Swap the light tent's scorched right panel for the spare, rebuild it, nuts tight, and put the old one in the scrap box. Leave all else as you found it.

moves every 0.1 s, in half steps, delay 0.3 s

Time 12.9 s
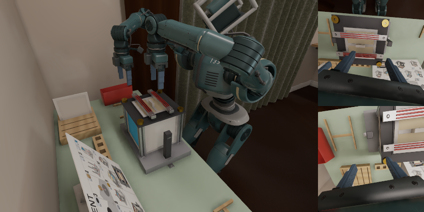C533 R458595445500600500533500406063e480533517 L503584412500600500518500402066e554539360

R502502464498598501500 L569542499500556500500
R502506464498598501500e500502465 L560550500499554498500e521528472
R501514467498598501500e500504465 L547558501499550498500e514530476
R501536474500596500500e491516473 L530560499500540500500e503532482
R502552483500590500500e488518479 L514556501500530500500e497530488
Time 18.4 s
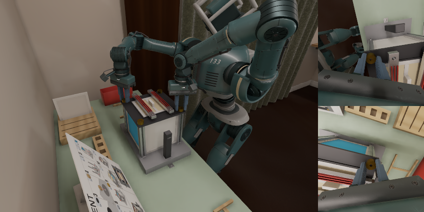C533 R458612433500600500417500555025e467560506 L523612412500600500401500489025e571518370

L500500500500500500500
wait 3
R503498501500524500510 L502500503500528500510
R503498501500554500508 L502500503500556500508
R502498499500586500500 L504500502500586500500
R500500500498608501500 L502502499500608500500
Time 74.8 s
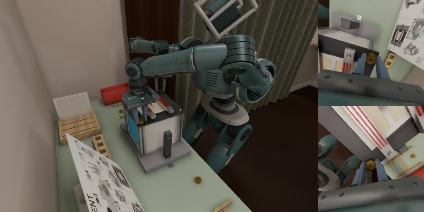C533 R500610454500600501400500494025e466570518 L481612390500600500421500439026e550537365

hold
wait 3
R500502500
hold
hold
hold
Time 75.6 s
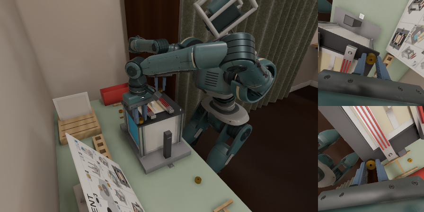C533 R500610454500600500400500492025e466569518 L481611390500600500422500438026e550537365

R498474504500502500500 L502476499500502500500
R492454514500506500500 L510454489500508500500
R473458548500524500500 L536458463500528500500
R451478582500542500500 L564478435500550500500
R438492601500550500500e535510632 L581492420500564500500
R434498606501552502500e549512631 L585496416498568501500
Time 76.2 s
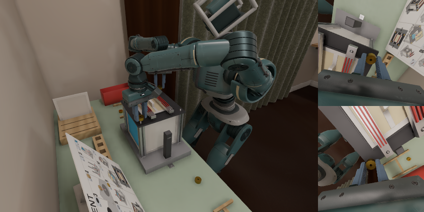C533 R498603459500600500400500499025e467567524 L485605387500600500416500445026e554534363

R435502607501554502500 L586504413497570499500e595524440
R435508607500556500500 L584514414497572499500e592532447
R437526599500560500500 L577536422499578498500e583560444
R441548593500564500500 L568560430499582498500e575574449
R451576575502566499500 L553586444499580498500e555568463
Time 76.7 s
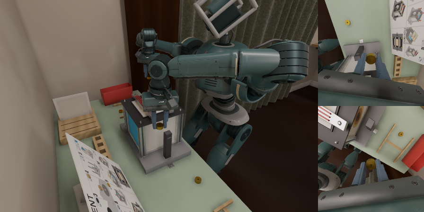C533 R483603484500600500409500542025e481571558 L505604367500600500400500498026e579540345

R465598555502564499500 L536600463500574500500e533556476
R479614531501556502500 L518610480498566501500e509560481
R490622515499552503500 L507618489498560501500e495560484
R497622502498548501500 L501618497500556500500
R500624500498546501500 L500618500500554500500
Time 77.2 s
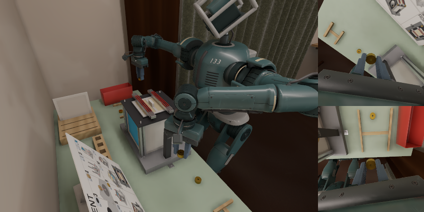C533 R470621504501600500448500585025e496578574 L519625352500600500423500564026e592558336

R499614498500540500500 L498606501498546501500e478552494
R501596497500534500500 L498588501498536501500
R501572497498522501500 L499566498500524500500
R500550500498510501500 L500544500501512502500
R500536500 L500534500
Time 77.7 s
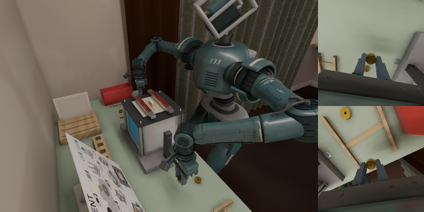C533 R469653506500600501486499599025e495583573 L520655352501600500461501592026e586571334

R502530499500502500500 L500528500
R500518500 L500518500
R500506500500500500515 L500506500500500500514
hold
hold
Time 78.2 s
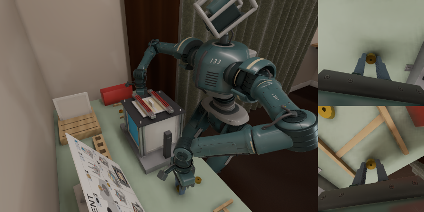C533 R469665506500600500495499600025e493585571 L520667352500600500469500595026e584575334

hold
hold
hold
R500486500 L500474500
R498472501 L500446500503500501510
R497452499500498500500 L500418507518498508500
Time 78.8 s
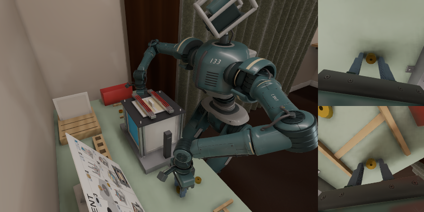C533 R470665506500600500494500600040e493585571 L520667352500600500469500595040e584575334

R498440497500496500490 L502410515536496514500
R495430487500492500500 L502418520549496520500
R488428479500486500500 L501434522553496523500
R484426472502480499500 L501444522555496523500
R483428466502476499500 L500448521558496524500
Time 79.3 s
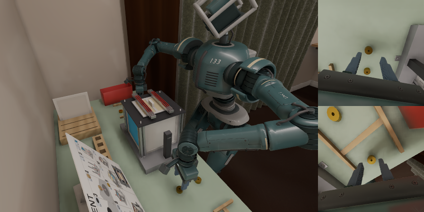C533 R469654505500600500492500600033e495582572 L520649354492598517468481593050e597573333

R482430464500476500500e467488471 L502448520558496524500
R482430464500476500500e467482471 L502446520558494524500
R483430463500478500500 L502446520558494524500
R486432460500480500500 L502444520558496524500
R490434455501480502500 L500442523558496524500
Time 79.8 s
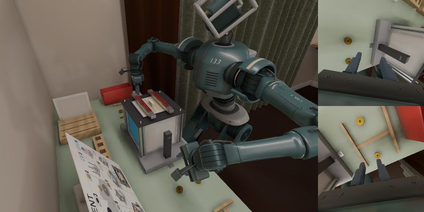C533 R464633495500600500471500596030e487580566 L520633360469569566475427564050e610578334

R495438452503482501500 L497442530558496524500
R504440447500486500500 L487442545557496522500
R509446444500490500500 L475446561552496521500e486508496
R512454445 L463462584537496516500
R514464448500498500500 L455480593518498508500
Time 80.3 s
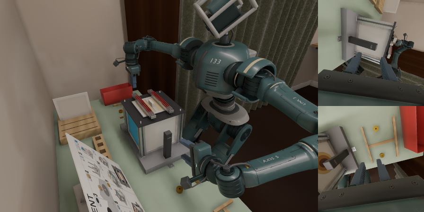C533 R462615483500600500455500589030e478575554 L519618367455519587493402517050e613582335

R513476462 L460494581
R510484473 L470498559
L484500532500500500500
hold
R500500500
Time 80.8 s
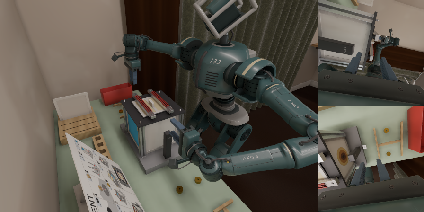C533 R465607472500600500453500588030e472571542 L510613386453500588500400500050e605584334

hold
L498500501500500500510
L492498514497500499500
L486494527494500497500
L481492534493500495500
L481492534493500495500
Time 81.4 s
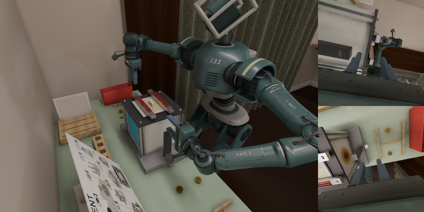C533 R465606471500600500453500588030e471571542 L508612390453501588500400501060e604584334

L482494533494500497500
L485496530494500497500
L489496518
hold
hold
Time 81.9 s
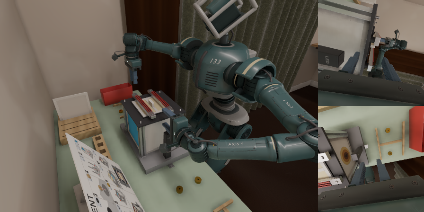C533 R465606471500600500453500588030e471571542 L503611399453508588496400507060e599583333

L502500499500498500460
L500500500500498500460
L500500500500500500460
L500500500500502500464e497494499
Le497492499
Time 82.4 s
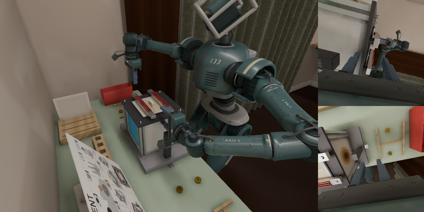C533 R465606471500600500453500588030e471571542 L503610400453509588495400508049e598583333

hold
hold
hold
L499500503
L494500510
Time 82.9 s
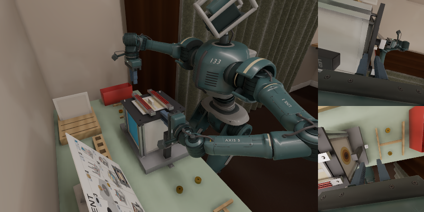C533 R465606471500600500453500588030e471571542 L503611400453509588495400508013e598582333

L491500519
L488500523
L490500522
L493500516
hold
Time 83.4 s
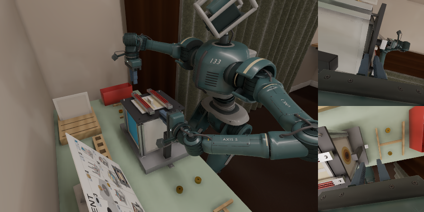C533 R465606471500600500453500588030e471571542 L501611403454509588495400508013e595583333

hold
L501500502500500500486
hold
hold
hold
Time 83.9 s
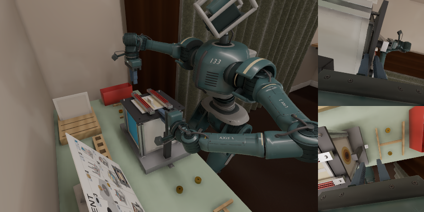C533 R465606471500600500453500588030e471571542 L500611404453509588495400508009e594583333

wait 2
L503494494501500502500
L505490488
L506482490506500503500
L501480495511500507500
L502478499514500508500
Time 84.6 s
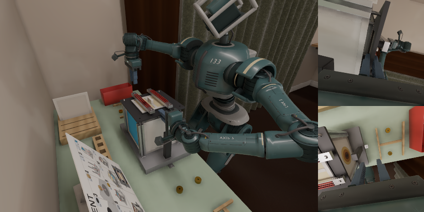C533 R465606471500600500453500588030e471571542 L501611403454510588495400509008e595582333

R502500499 L501478497513498506500
R508502486497500506500 L507472489510500506500
R516504472492500514500 L511468475
R523504456487500521500 L520476451
R530504443486500527500e490488471 L529488430
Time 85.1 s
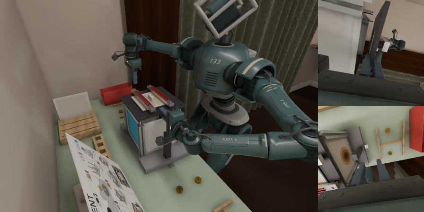C533 R466606470498600499453500588030e471571541 L502606402453501588499400501008e597583333

R535504433483500531500 L533496418
R537504432481500534500 L532498416
R534504436481500532500 L532498416
R531502442484500528500 L531498422
R526500453488500523500 L527498431505498501500
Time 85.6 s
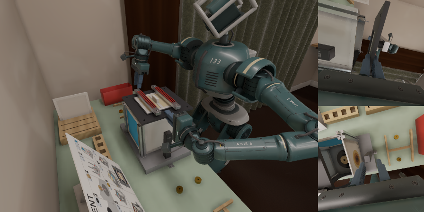C533 R473607456476596488453500588030e468569532 L508603386454501589500400501008e607582334

R518500467491500517500 L522496446
R511500482493500508500 L512496470
L504496491
hold
hold
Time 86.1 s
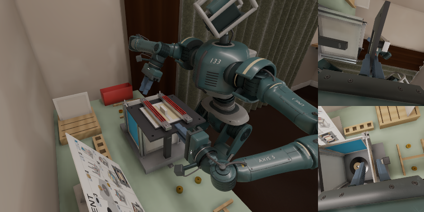C533 R479608443456587477453499588030e466567520 L515603368453500588499400500008e612582335

hold
hold
hold
L500496500
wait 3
R501520502500500500490
R502540503
R502546503
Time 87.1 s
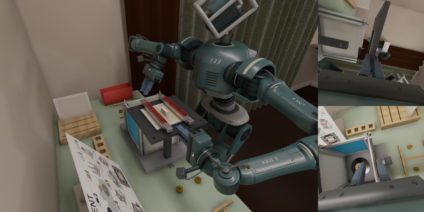C533 R480608443456587477453500588030e466567520 L515603368453501588499400500008e612582335

R501542502
R500538500
R500532500
R501518502
hold
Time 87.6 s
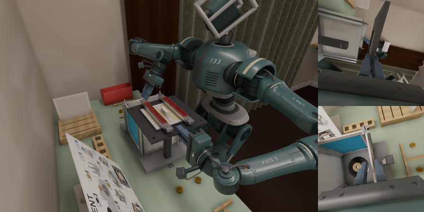C533 R480619444456587477453500588020e466573520 L515603368453501588499400500008e612582335

hold
R500500500500500500480
hold
hold
hold
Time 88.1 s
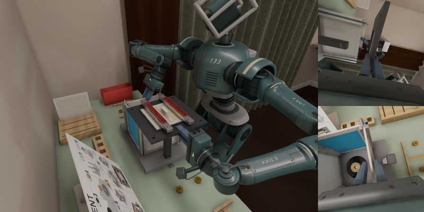C533 R480621444456587477453500588017e466575520 L515603368453501588499400500008e612582335

hold
hold
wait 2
R500480500
R500458500
R500442500
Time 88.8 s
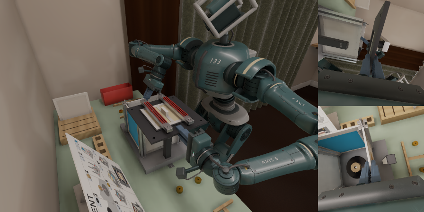C533 R480621444456587477453500589004e466575520 L515603368453501588499400500008e612582335

R500434500
R500412500
R501392502501500502500e511436498
R503382501e520416502
R502378499e527410507 Le497494499
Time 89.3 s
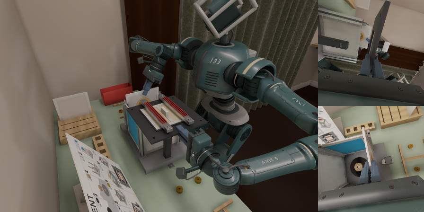C533 R480605444456587477453500588004e466566520 L515603368453501588499400500008e612582335

R500378500e534412510
R493388508501500502500e539418519
R473428541504500502500e532454551
R448474577506500503500e518504582
R434506597509498504500e510538596 L499496503504500502500
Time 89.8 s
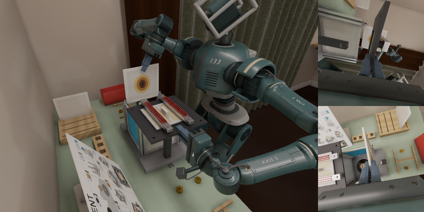C533 R479573444456587477453499588004e474544522 L515603368453501588499400500008e612581335

R430520603510498506500e513550597
R433524599511498507500e518554591
R432524602511498507500e528552588
R434524601510498506500
R433522599510498506500
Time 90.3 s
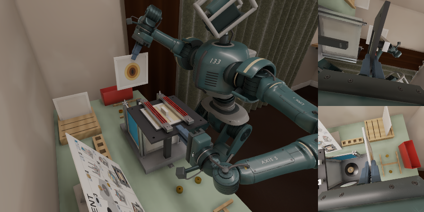C533 R461574471452586483451489587004e479552546 L516603368453500588500400500008e612581335

R431522600510498506500
R431522600510498506500
R433524599510498506500
R435530598510498506500
R442548587508498507500
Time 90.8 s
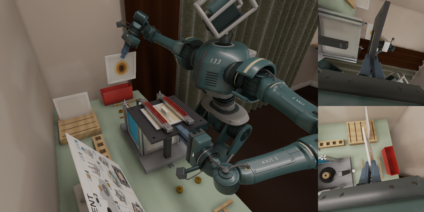C533 R445579495448585489450480585004e489566566 L515603368453500588500400500008e612581335

R452564572507500505500
R471564542
R488552516
R498530501
hold
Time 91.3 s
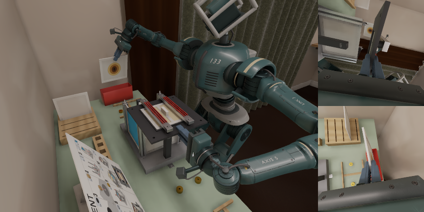C533 R431593516445583495451473582004e500575576 L515603368453500588500400500008e612581335

hold
hold
R511518510
R520542518
R516568516
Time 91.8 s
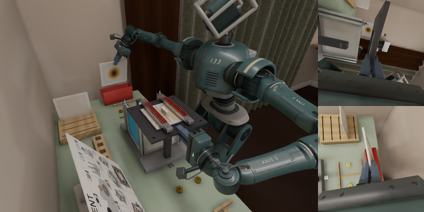C533 R431597516445583495451472582004e501576577 L515603368453500588500400500008e612581335

R506586506
R502592499
R502586499500498500500
R500564500
R500544500
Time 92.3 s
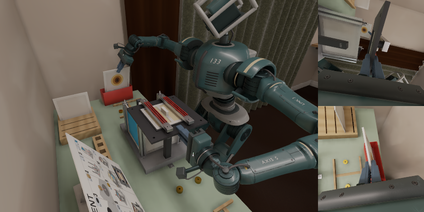C533 R434618519445583495451472582004e508579581 L515603368453500588500400500008e612581335

R500532500
R500526500
R501516502
hold
hold
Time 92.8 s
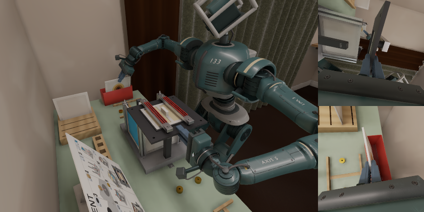C533 R434628519445583495450472582004e509579581 L515603368453500588500400500008e612581335

R500500500
R500500500500500500526
hold
hold
hold
hold
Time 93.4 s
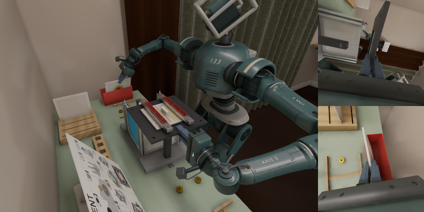C533 R434629519445583495450472582013e509579581 L515603368453500588500400500008e612581335

hold
R500496500
R504478495
R505456488
R491440468497500499500
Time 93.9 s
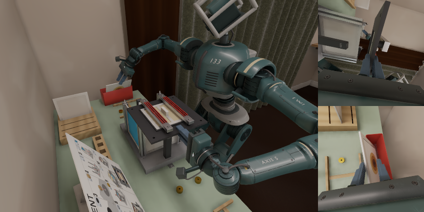C533 R434628519445583495450472582030e509579581 L515603368453500588500400500008e612581335

R470438448494502497500
R445458433493502495500
R428480424490502494500e418476439 Le499502498
R421490421489502493500e421474432
R419488420488502495500e427474427
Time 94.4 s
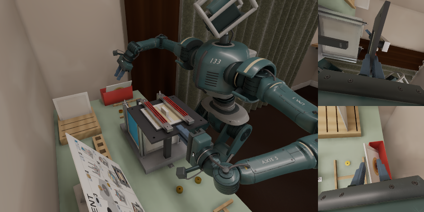C533 R430616511446584493450475583030e498577575 L516603368453500588500400500008e612581335

R419490417488502495500
R419490420490502494500
R420490422489500493500
R419492420487500494500
R421494421488502495500
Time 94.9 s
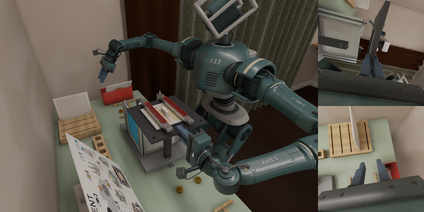C533 R409613489451586485451487586030e478571554 L515603368453500588500400500008e612581335

R427496427489502497500
R446508448492502498500
R468520473
R485518490498500501500
hold
